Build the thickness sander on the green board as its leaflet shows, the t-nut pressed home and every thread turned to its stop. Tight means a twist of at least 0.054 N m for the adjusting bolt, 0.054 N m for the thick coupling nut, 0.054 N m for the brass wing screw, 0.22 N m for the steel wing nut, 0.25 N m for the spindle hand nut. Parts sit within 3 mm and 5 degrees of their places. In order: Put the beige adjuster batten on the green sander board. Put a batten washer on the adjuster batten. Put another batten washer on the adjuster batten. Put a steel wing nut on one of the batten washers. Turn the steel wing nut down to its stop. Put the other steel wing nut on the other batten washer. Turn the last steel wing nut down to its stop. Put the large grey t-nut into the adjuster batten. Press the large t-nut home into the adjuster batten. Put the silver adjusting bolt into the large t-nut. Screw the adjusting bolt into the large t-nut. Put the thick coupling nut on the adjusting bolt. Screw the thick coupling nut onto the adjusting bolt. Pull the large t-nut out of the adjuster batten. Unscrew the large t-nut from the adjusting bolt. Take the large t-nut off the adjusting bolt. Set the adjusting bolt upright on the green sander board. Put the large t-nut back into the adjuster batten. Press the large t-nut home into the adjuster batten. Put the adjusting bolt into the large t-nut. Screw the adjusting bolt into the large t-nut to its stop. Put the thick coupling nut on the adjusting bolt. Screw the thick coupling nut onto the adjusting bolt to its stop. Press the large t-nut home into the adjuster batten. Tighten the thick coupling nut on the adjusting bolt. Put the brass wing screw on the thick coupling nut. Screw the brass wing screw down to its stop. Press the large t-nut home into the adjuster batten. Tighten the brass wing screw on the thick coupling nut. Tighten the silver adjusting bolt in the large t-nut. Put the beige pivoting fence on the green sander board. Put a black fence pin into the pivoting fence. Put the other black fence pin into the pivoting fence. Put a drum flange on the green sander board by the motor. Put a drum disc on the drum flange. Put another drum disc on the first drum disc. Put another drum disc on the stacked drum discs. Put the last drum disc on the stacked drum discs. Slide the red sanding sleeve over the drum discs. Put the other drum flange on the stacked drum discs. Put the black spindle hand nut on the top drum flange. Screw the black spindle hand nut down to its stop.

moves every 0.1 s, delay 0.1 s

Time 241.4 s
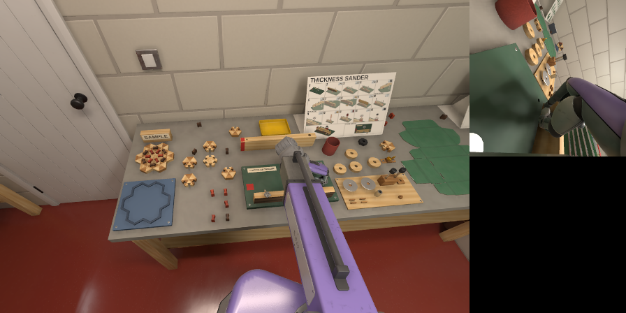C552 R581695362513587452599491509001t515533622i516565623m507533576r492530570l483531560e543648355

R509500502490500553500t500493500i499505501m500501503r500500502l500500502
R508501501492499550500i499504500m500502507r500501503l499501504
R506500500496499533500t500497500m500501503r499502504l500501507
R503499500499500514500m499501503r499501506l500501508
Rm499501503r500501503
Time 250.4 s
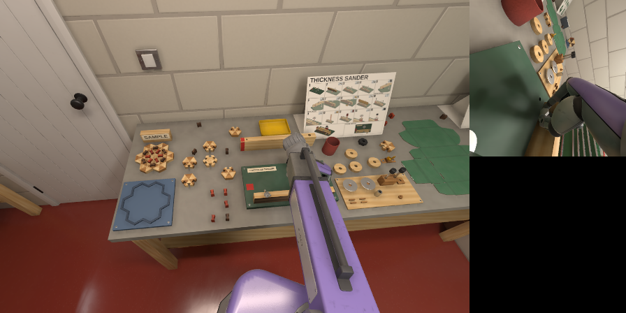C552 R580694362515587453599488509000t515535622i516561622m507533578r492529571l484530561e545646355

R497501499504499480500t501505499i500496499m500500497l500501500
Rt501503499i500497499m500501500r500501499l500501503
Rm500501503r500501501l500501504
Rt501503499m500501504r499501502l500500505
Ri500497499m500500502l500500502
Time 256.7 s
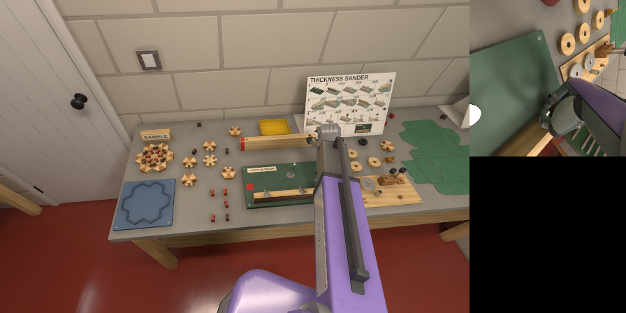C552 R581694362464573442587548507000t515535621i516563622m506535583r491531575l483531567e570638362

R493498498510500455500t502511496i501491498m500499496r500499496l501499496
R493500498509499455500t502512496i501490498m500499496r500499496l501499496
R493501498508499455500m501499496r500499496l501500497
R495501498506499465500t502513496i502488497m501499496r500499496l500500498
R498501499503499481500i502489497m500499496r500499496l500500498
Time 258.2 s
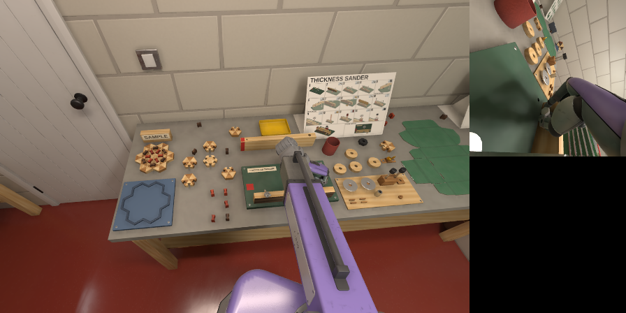C552 R580695362513587452599490508000t515534622i516565623m507532572r492528567l483531557e543648355

R509500501491499553500t500492499i499506500m500501503r500500503l499500502
R508500501493499550500t500491500i500504500m500502506r500500505l500499506
R506500501496499533500t500495500i500502500m500501505r500502508l499500508
R503499500498500514500i500499500m499503510r499502507l499501507
Rt500501500r499502505l499502507
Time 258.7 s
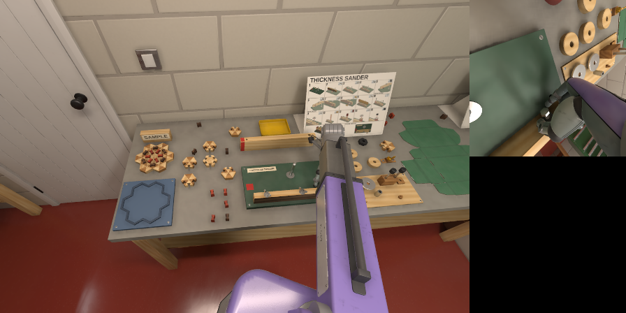C552 R581694362454566441579561507011t515526621i515570623m507533578r492529574l483531564e576638362

Rm499502507l500501506
Rm500501503l500501504
R501500499500500504500t500502500i500499500r500501501
R502501500499500512500t500504501i500497500
R502501500499500514500
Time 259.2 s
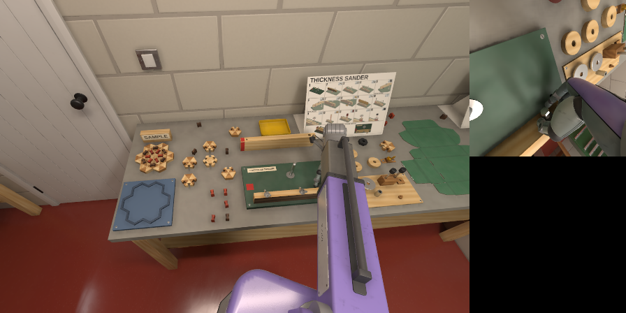C552 R581694362451564441576564506010t515527621i515568623m506536586r491531579l482532570e578638363

Rt500504501i500497500
Rt500505500i501496500
Rt500502499i500498500
R500498499501500490500t501507498i501493499m500500499r500499497l501500499
R497497498502500474500t501511496i502488497m500498496r500499496l501499496
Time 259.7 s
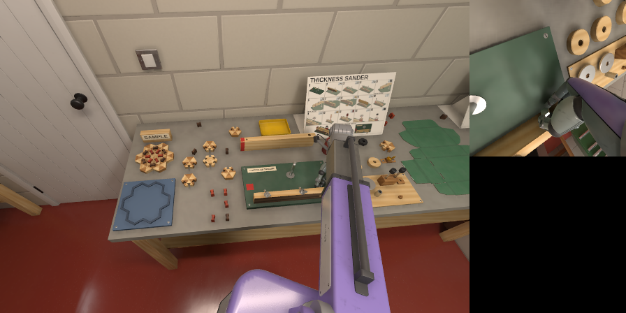C552 R581694362445559441570571506002t515533622i516564622m506536586r491532579l482532570e584639364

R494496498504500461500t501513495i502487497l502499496
R493496498507501456500m500498496r500499496l502499496
R494497498509501455500i502487497m500498496r500499496l501500496
R493499497510500455500m500499496r500499496l501499496
R493500497510499455500m500499496r500499496l501499496
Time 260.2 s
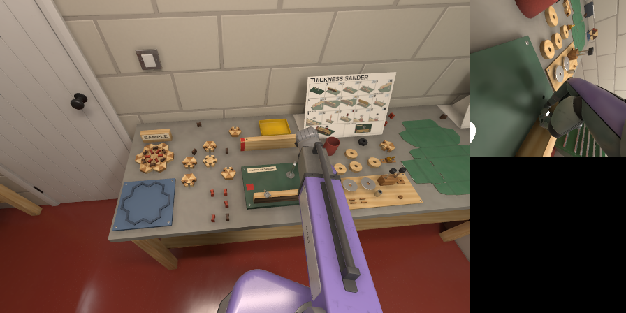C552 R581694362494585448599511508000t515535621i516562622m506533580r491530573l483531563e557640358

R493501498509499454500t502510497i501490497m500499496r500499496l501500496
R494501499507499464500t502508498i501491498m500499496r500499496l500500497
R497501499503499480500t501507498i500492498m500499496r500499496
Rt502510497i502487497m500500496r500500496l500500498
Rr500500496
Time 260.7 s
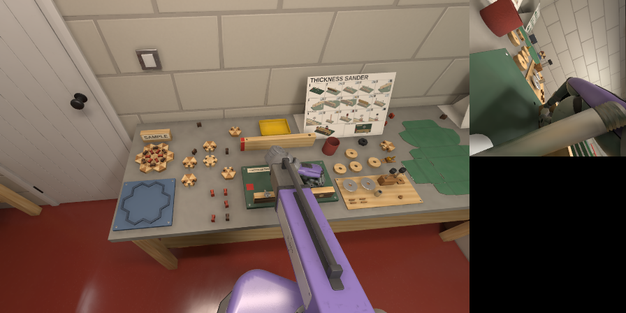C552 R580694362543580458589456508000t515535621i516562622m507532574r491529568l483530558e535656353

Rt502509497i502490498m500500497r500500496
Rt501506498i500494498
Rt500502499i500498499m500500501r500500501
R501499500500500504500t500499500i499500500l500500501
R504499500497501521500i500501500
R507498500493501539500t500499500
R509498500490501550500t500499500
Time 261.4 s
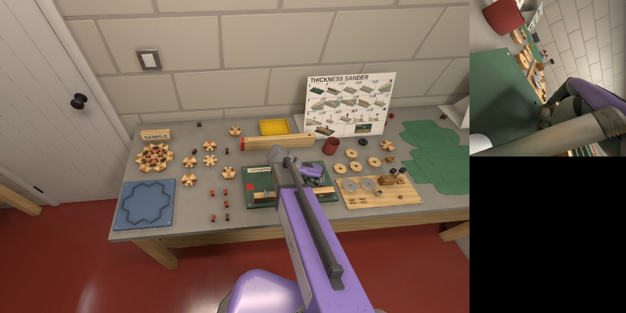C552 R580695362535583456593465508000t515534621i516564622m507532573r492529567l483531557e538653354

R509499501489500553500t500497500i500502500
R508500501490499553500t500493500i500505500m500501503r500500503l500500504
R508500501493499550500t500492500i500505500m500502507r500502505l500500505
R506500500496500533500t500496500i499503500m500501506r500502505l499501509
Rm500501503r500502506l499501506
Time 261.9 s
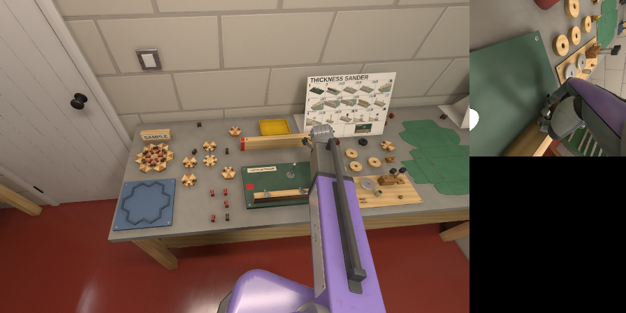C552 R581694362462572442586551507008t515527622i516568623m507533576r492529570l483530560e572638361

R500499499500500503500m500501503
Rm500501503l500501502
Rm500501503r500500502l500501505
Rm500501503
R500500499m500501503l500501502
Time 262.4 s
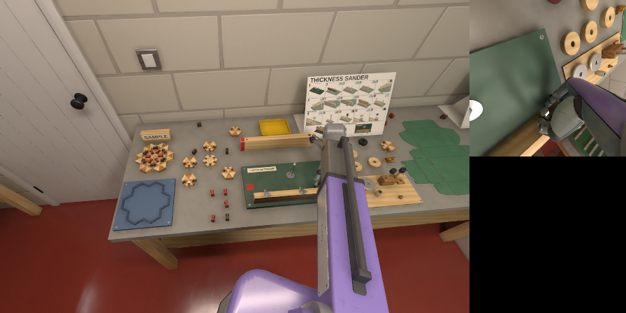C552 R581694362453566441578562507011t515526621i515569623m507535582r492531576l482532567e578638362

Rm500501503l500500501
Rm499501503l500500501
R500500499
hold
hold
